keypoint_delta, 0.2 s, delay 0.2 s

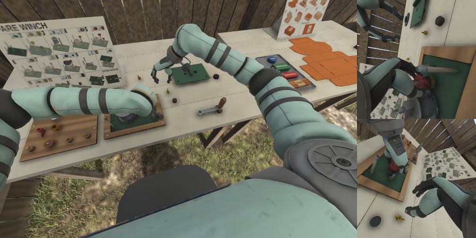R -57 383 418, 0 100 0, -100 0 6, 37, tips 12 14 104, 20 64 105, 5 64 105. L -155 441 315, -42 91 2, -6 -1 -100, 34, tips 13 -15 105, 20 -61 105, 5 -62 105. Base. Camera 499, 3 87 50, 100 -4 0

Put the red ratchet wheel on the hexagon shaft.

R500500500504500500495500500t500500500i500500500m500500500 L499517499501499516500499485t500496500i500501500m500503499 B500500500
